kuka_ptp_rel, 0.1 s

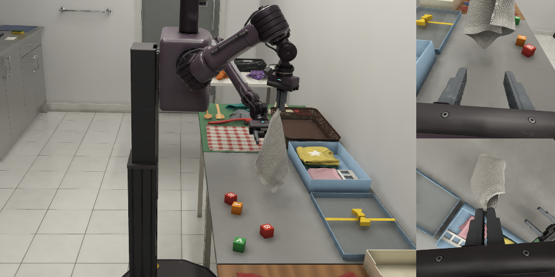R joints 132 27 -113 116 -71 33 135, 402 -79 1168, 0 0 -100, -67 74 1, 3. L joints 69 65 -118 99 -1 46 43, 396 131 944, 0 -95 -31, -100 0 0, 51. Torso joints 826. Base. Camera 14 -1778 1705, 7 93 -37, 100 -6 4

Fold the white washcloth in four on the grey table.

R: PTP_REL {A1 -0.29, A2 -0.16, A3 0.38, A4 -0.14, A5 -0.53, A6 -0.12, A7 2.83}
R: GRIP(5.7)
